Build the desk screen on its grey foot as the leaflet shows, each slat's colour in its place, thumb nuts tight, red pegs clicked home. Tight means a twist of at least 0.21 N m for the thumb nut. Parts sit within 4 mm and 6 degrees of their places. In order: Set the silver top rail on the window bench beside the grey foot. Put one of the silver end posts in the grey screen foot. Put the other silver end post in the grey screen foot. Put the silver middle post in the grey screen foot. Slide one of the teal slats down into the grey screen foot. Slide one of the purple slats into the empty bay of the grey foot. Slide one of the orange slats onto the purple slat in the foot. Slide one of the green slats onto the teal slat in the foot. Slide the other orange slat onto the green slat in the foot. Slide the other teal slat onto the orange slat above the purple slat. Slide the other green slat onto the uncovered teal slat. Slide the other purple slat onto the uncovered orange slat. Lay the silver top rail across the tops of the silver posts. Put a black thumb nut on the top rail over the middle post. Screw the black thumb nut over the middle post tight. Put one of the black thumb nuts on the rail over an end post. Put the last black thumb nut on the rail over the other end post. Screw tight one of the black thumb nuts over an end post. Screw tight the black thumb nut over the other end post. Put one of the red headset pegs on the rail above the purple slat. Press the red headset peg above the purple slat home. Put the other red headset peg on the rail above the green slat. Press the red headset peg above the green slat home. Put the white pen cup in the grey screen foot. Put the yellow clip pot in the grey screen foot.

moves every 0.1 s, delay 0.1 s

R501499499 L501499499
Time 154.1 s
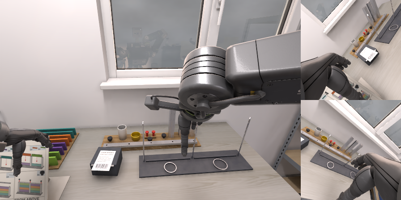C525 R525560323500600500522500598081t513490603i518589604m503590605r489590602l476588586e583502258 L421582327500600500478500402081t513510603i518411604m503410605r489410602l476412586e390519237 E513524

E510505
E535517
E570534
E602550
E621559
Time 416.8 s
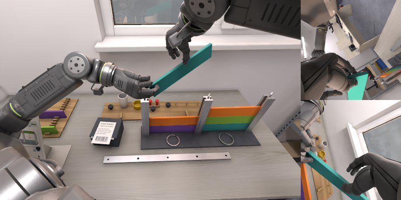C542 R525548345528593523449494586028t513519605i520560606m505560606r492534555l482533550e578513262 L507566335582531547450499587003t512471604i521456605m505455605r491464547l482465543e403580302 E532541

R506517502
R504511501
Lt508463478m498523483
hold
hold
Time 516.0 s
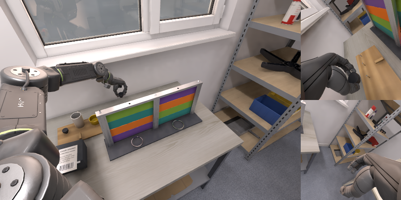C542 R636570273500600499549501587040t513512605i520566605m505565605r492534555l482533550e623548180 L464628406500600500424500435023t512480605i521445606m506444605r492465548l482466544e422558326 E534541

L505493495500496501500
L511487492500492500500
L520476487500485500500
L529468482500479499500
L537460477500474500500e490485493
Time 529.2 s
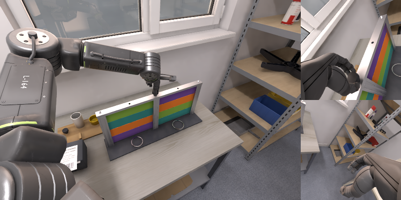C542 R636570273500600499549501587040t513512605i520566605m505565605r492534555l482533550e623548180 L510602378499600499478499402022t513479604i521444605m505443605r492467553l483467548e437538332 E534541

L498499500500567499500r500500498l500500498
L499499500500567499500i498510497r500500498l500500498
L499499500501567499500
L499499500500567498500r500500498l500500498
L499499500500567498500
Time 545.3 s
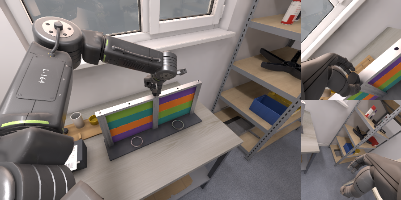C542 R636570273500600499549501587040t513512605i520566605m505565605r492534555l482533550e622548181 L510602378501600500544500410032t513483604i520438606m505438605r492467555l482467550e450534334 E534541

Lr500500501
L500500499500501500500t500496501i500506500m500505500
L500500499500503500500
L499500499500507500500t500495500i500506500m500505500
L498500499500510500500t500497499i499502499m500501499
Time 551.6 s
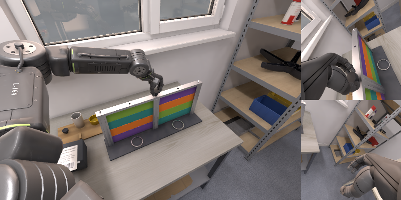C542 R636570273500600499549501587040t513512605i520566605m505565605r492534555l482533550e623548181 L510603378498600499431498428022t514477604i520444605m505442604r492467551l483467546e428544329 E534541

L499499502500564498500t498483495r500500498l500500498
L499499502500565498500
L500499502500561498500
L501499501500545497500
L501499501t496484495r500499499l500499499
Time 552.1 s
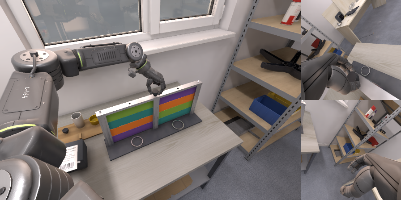C542 R636570273500600499549500587040t513512605i520566605m505565605r492534555l482533550e623548181 L510603378498600500401498511022t515477604i520444605m505442605r492467549l482467544e434551333 E534541

hold
Lt494483495m500507498
hold
Lr499499499l500499500
L501499501500496500500t497491498i500504499m500504499r500499500
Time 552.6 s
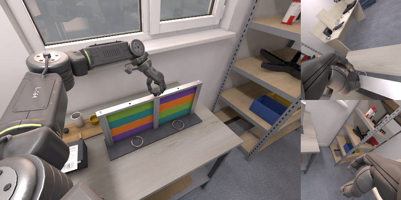C542 R636570273500600499549500587040t513512605i520566605m505565605r492534555l482533550e623548181 L510603378500600500405500532022t515477604i520444605m506442605r492466548l482466543e439552335 E534541

L501499501500488500500t501500500i500499500m500501500r500501500l500501500
L501499501500473500500t501501500m500499500r500501500l500501500e482494493
L500499501500457500500t500501500i499498500m500498500
L499499499500445500500t500501500i500498500m500497500
L499499498500440499500t500501500i500497500m500497500e478484488
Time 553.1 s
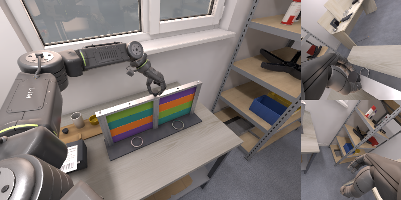C542 R636571273500600499549501587040t513512605i520566605m505565605r492534555l482533550e623548181 L510604378499600500400499507026t516480605i520442605m506441605r492466547l482466543e433551332 E534541

L500498497500438499500m500499500
L501498498500437498500i500499500
L501498499501437499500t499502500r500500502l501500501
L501498500501436499500t498502500m500499500r500499504l501501504
L500497501501436499500i500499500r500500504e528488511
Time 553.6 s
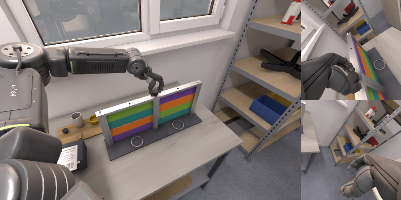C542 R636570273500600499549501587040t513512605i520566605m505565605r492534555l482533550e623548181 L510603378499600499431498428030t516481605i520439605m506439605r492466548l482466543e427544329 E534541

L500498501501436500500t498501499
L499498500501436500500r500499503l500500503e547483514
L499499499501436501500t499500500r500499503e558475512
L499499499501446501500l500500502e555472507
L499498499501466501500l500500502
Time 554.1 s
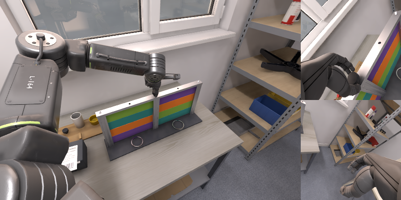C542 R636570273500600499549501587040t513512605i520566605m505565605r492534555l482533550e623548181 L510603378501600499515499401032t513483604i520438605m506438605r492465553l482467548e442539334 E534541

L499498499500484501500r500501501
hold
hold
hold
L499500500500502500500t500497500i500502500m499503500
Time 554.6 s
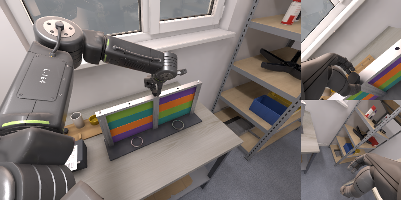C542 R636570273500600499549501587040t513512605i520566605m505565605r492534555l482533550e623548180 L510603378501600500544500410032t513483605i520438605m506438605r492466555l482467550e451533334 E534541

L499500499500505500500t500495500i500504500m499505500
L499500499500509500500t499495500
L499499499500514500500t499496500i500504500m500504500
L498499500500528500500t500497499i499500500m500501499e479502496
L499500499500544500500t500490497i499503499m500504498r500500499l500500498
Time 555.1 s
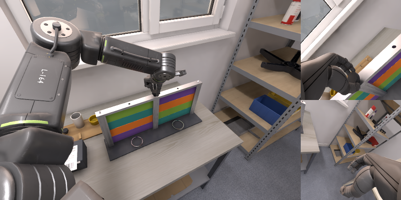C542 R636570273500600499549501587040t513512605i520566605m505565605r492534555l482533550e623548180 L510603378500600500536500407025t513480605i520442605m505442605r492466555l482467550e449534334 E534541

L499500499500556500500t501483495i499506498m500507497r500500497e451523491
L498500499500560500500t500482495m500508498l501500498
L498499500500562499500i499507499l501499498e456531489
L498499500501562499500t499484495m500509497r500500498
L498499501501562499500r500500498l500500498
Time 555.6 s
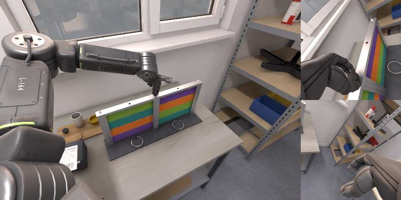C542 R636570273500600499549501587040t513512605i520566605m505565605r492534555l482533550e623548181 L510603378499600499464498407022t515477604i520443605m505443605r492466552l482467548e432541331 E534541

L499499501501561499500r500500498l500500498
L499499501500561499500
L499499501500561498500t498484495r500500498l500500498
L499499501500562498500
L500499501500559498500
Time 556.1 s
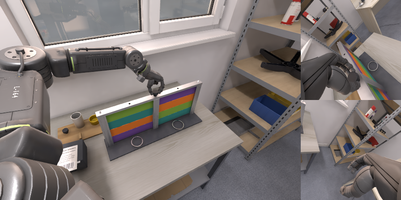C542 R636570273500600499549500587040t513512605i520566605m505565605r492534555l482533550e623548181 L510603378498600500405498469022t515477604i520443605m505443605r492466550l482467545e428548330 E534541

L500499500499543498500t496484495r500499498l500499499
L501499500499524498500
hold
L500499500500502500500
Lt495484495m500508498r499499499l500499499
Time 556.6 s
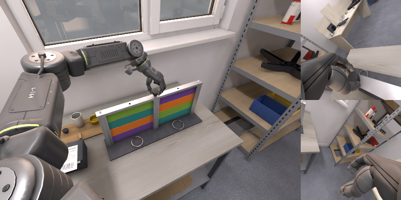C542 R636570273500600499549501587040t513512605i520566605m505565605r492534555l482533550e623548181 L510603378501600500403501524022t515477604i520443605m505443605r492465548l482466544e436552334 E534541

hold
hold
L500499500500492500500t498492498i500504499m500504499
L500499500500481500500t501500500i500500501m500500499r501501501l500501501e490493496
L500500500500465500500t500501500i500499500m500499500
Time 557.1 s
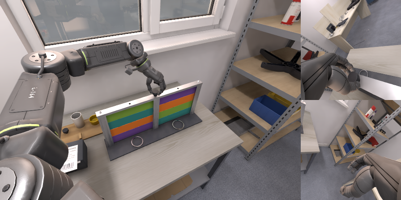C542 R636570273500600499549501587040t513512605i520566605m505565605r492534555l482533550e623548181 L510603378500600500403500523022t515478604i520443605m505443605r491465547l482465543e436552334 E534541

L500500500500452500500t500501500i499498500m500498500
L500500499499444500500t500501500i499498499m500498500
L500498498500441499500t500502500i500497500m500497500
L501498498500440499500i500498500m500498500
L501498498501439499500t500502500
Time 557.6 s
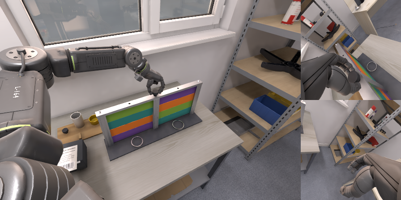C542 R636570273500600499549501587040t513512605i520566605m505565605r492534555l482533550e623548181 L510603378499600500409498459028t515480605i519440605m505440605r492466548l481466544e427547329 E534541

L501498500501439499500t499502500r500501502l501501502e516487506
L500498501501438499500r499501505l501501505
L500498501501438499500t498501500r499500504
L499499500501438500500r500500503e544488515
L500499499501439501500r500500502e553479513
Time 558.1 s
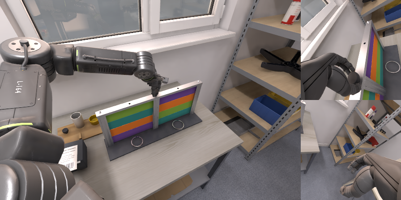C542 R636570273500600499549501587040t513512605i520566605m505565605r492534555l482533550e623548181 L510603378501600499473499404032t514483604i520439605m505439605r492467552l482467547e433542331 E534541

L500499499500442501500l500500501e558471509
L499499500500458501500r500500502l500500501
hold
L498499499l500500501
L498499499500498501500r500500501
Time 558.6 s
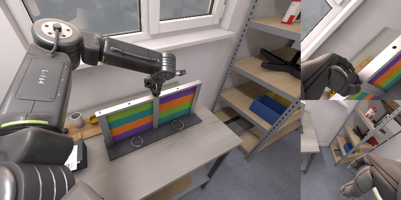C542 R636570273500600499549501587040t513512605i520566605m505565605r492534555l482533550e622548181 L510603378501600500541499409032t513483605i520438605m505439605r492467554l482467549e450534334 E534541

hold
hold
L500499499500502500500t500495500i500505500m500505500
L499499499500505500500
L499499499500508500500t500495500i500505500m500505500e494497498
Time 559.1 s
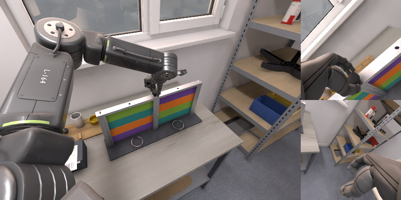C542 R636570273500600499549501587040t513512605i520566605m505565605r492534555l482533550e623548180 L510603378500600500543500410030t513482605i520439605m505440605r492467555l482467550e451534335 E534541

L498500499500514500500t500497499i500501499m500501499
L499500499500529500500t500490497i500504498m500504498r500499499l500500499
L499500499500545500500t500484495i499507498m500506497r500500497l501500498
L499500499500556499500t500483495i499508498m500508497e450525491
L498499500500561499500r500500498l501500498
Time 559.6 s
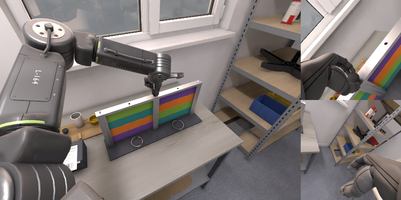C542 R636570273500600499549501587040t513512605i520566605m505565605r492534555l482533550e623548181 L510603378500600499514499401023t514478604i520443605m505442605r492466554l482467549e443535333 E534541

L498499500500563499500r500500498l500500498
L498499500501564499500r500500498l500500498
L499499500501563499500r500500498l500500498
L499499500501563499500
L499499501500563499500r500500498l500500498
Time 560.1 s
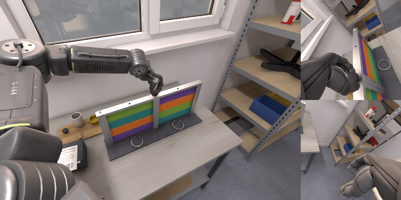C542 R636570273500600499549501587040t513512605i520566605m505565605r492534555l482533550e623548181 L510603378499600499431498427022t514478604i520443605m505443604r492466551l482467546e428543329 E534541

L499499501500563498500
L499499501500563498500
L500499500500560498500t498484496r500499499l500499499e534513516
L500499500499544498500
hold
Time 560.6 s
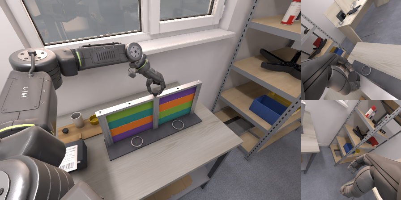C542 R636570273500600499549500587040t513512605i520566605m505565605r492534555l482533550e623548181 L510603378499600501400499508022t515477604i520443605m505443604r492466549l482467544e433550333 E534541

L500499500499509499500t497484495i499508498r499499499l500499499
hold
hold
hold
L500499500500491500500t498492498i499504499m500504499
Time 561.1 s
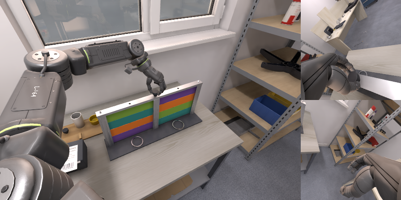C542 R636570273500600499549500587040t513512605i520566605m505565605r492534555l482533550e623548181 L510603378500600500404500529022t515477604i520443605m505443605r491465548l482465543e438551334 E534541

L500499500500481500500t501500500i499500500m500501500
L500499500500464500500t500501500i500499500m500499500e477492490
L500499500500451500500t500501500i500498500m500498500
L500500499500442500500t500502500i500498500m500497500
L500499497500439499500i500498500
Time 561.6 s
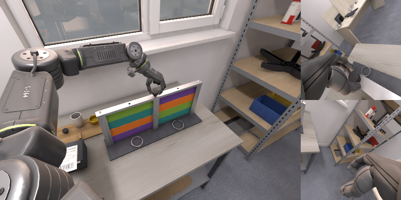C542 R636570273500600499549501587040t513512605i520566605m505565605r492534555l482533550e623548181 L510603379499600500400499496026t515480604i520441605m505442605r491465548l482465543e431549332 E534541

L501498497500438498500m500499500
L501498498500438498500t500502500r500500502l500500501
L501498499501438499500t499502500m500499500r500502503l500500503
L500498500501437500500t498502500r500501505l500501503
L500498501501436500500r500501503l501502505
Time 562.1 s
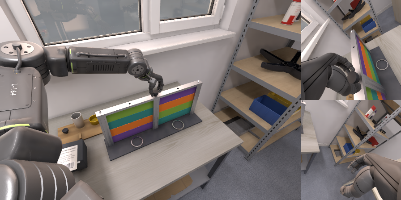C542 R636570273500600499549501587040t513512605i520566605m505565605r492534555l482533550e623548181 L510603378499600499439499421030t515482604i520439605m505439605r491465549l482465544e428544329 E534541

L500498501501436500500r500500502l501502503e545487515
L500499500501437500500r500500502e552479513
L499499499501440501500l500500501e559471509
L499499499501457501500i500499500r500500502l500500502
Lr500500502
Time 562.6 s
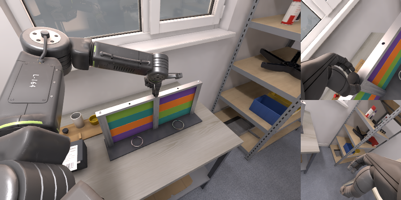C542 R636570273500600499549501587040t513512605i520566605m505565605r492534555l482533550e623548181 L510603378501600499524499403032t513483604i520439605m505438605r491466553l482467548e445537334 E534541

L498498500500491501500
L498499500
hold
L499500499
L499500499500502500500t500495500i500504500m500504500e501496499
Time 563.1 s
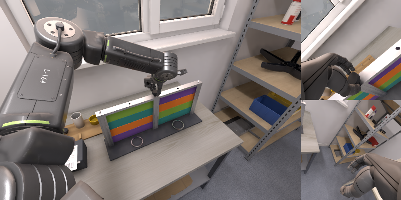C542 R636570273500600499549501587040t513512605i520566605m505565605r492534555l482533550e623548180 L510603378500600500544500410032t513483604i520438605m505438605r491467555l482467550e451534334 E534541

L499499499500504500500e500497499
L499499499500507500500i500504500m500504500
L499499499500510500500t500499500i500499500m500499500
L499500500500520500500t500493498i500502499m500503499r500500499l500500499
L499500500500536500500t500486497i499505499m500506498r500500498l500500498
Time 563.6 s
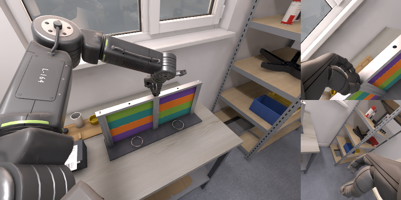C542 R636570273500600499549501587040t513512605i520566605m505565605r492534555l482533550e623548181 L510603378500600500538500408026t513480605i520442605m505441605r491467555l482467550e450533334 E534541

L499500499500550500500t501482494i499508498m500508497l501500498e455520493
L498499499500558499500t500483495r500500497l501500498e450528491
L498500500500561499500t500483495i499507499m500509498l501499498
L498499500500562499500m500509497r500500498e462526489
L498499500501562499500r500500498l500500498
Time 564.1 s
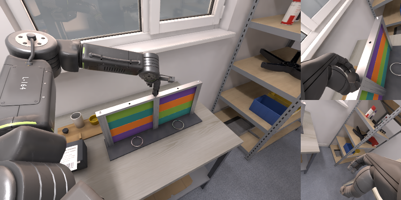C542 R636570273500600499549500587040t513512605i520566605m505565605r492534555l482533550e623548181 L510603378500600499473499404022t514478604i520444605m505442605r492467552l482467547e434540331 E534541

L498500501501562499500i499507498r500500498l500500498
L498500501501562499500
L499500501501562499500r500499498l500500498
L499499501500562499500
L499499501500562498500
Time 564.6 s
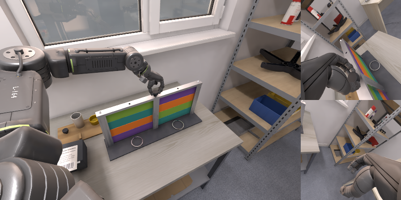C542 R636570273500600499549500587040t513512605i520566605m505565605r492534555l482533550e623548181 L510603378498600500408498460022t515478604i520444605m505443605r492466550l482466545e427547330 E534541

L500499501499552498500
L500499500499533498500t497484495m500508498r500499499l500499499
hold
hold
Lt495484495r500499499l500499499
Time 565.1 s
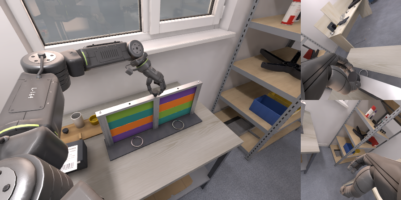C542 R636570273500600499549501587040t513512605i520566605m505565605r492534555l482533550e623548181 L510603378500600500403500522022t516478604i520443605m505443605r492465548l482466543e436552334 E534541

hold
L500499500500499500500t497488497i499506499m500506498
L500500500500492500500t499496499i500502499m500502499e496496498
L500500500500482500500t501500500i500499500m500499500r500501501l500501501
L500500500500466500500t501501500i500498500
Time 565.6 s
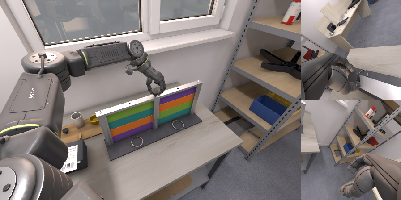C542 R636570273500600499549501587040t513512605i520566605m505565605r492534555l482533550e623548181 L510603378500600500402500521023t515478604i520443605m505443605r492464547l481465542e436552334 E534541

L500500500500453500500t501501500i500498500m500498500
L499499499500444499500t500502500i500498500m500497500e478486488
L500498498501441499500i500497500
L500498498501440499500t500502500
L501498498501439499500i500499500
